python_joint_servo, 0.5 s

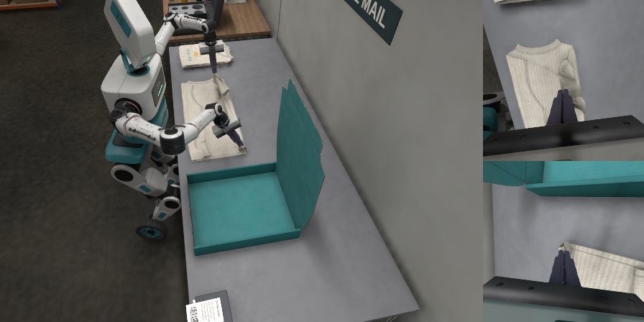R joints 105 37 -109 111 -108 62 -25, 533 -113 63, 45 12 -89, -86 -22 -46, 3. L joints 140 76 -120 119 106 -100 146, 360 361 170, 5 2 -100, 97 25 5, 2. Torso joints 275. Base. Camera 588 -1228 1181, -3 67 -75, 100 5 1
right.servo_j([1.828, 0.650, -1.906, 1.931, -1.881, 1.087, -0.436])
right.gripper.move(0.003)
left.servo_j([2.449, 1.329, -2.097, 2.082, 1.854, -1.740, 2.546])
left.gripper.move(0.002)
torso.move(0.275)
base.move(0.000, 0.000, 0.000)

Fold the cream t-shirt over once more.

right.servo_j([1.808, 0.720, -1.962, 2.102, -2.126, 1.058, -0.245])
right.gripper.move(0.000)
left.servo_j([2.411, 1.497, -2.109, 2.329, 1.794, -1.737, 2.658])
left.gripper.move(0.000)
